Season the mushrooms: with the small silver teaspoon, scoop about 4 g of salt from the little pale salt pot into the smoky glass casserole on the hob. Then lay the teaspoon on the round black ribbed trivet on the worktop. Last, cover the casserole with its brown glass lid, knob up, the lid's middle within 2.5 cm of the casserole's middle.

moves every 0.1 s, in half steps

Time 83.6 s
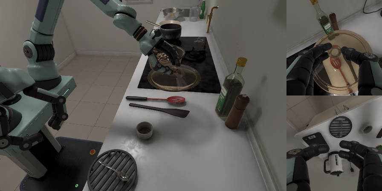C540 R437582309535593488558489580024t500476659i515523660m485523661e327493314 L527591404569566470446519418029t500531676i515485679m485474678e410507466

L493480610500496500500
L495488610499494502500
L498496606
L501500606500496500500
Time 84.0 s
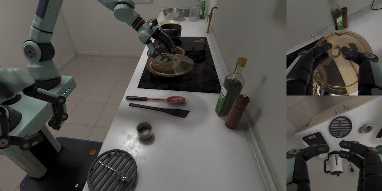C540 R437582310535593487558489580024t500476659i515523660m485523661e327493314 L526589424569566472449518416029t500531676i515485679m485474678e405506481

L503502610500496500500
L503502610500496500500e480506549
L503500613500494500500e479506544
L502502612e481508543
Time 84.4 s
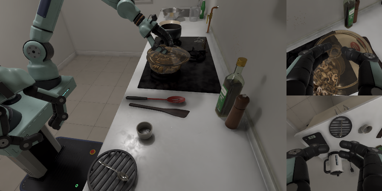C540 R437582310535593487558489581024t500476659i515523660m485523661e327493314 L527590450570566475452518414029t500531676i515485679m485474678e400508492

L502502612500496500500e483510544
L502502607500496500500e485510541
L503500593501496498500
L501500577501496498500
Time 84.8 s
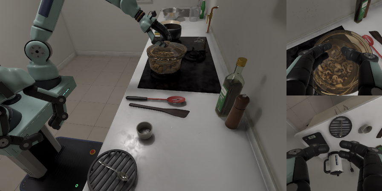C540 R437582310535593487558489581024t500476659i515523660m485523661e327493314 L527591472571566477454519413029t500531676i515485679m485473678e397510501

L499500553
L499498536
L498496516
hold
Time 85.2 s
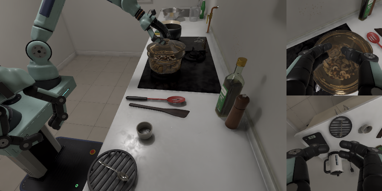C540 R437582310535593487558489580024t500476659i515523660m485523661e327493314 L528591480571566478455519413029t500531676i515485679m485473678e396512505

hold
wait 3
L498498499
hold
hold
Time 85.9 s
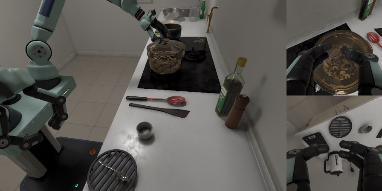C540 R437582310535593487558489580024t500476659i515523660m485523661e327493314 L527592480571566478455519413029t500531676i515485679m485474678e396511505

hold
L500508500
L500518500
L500522500
L498516499
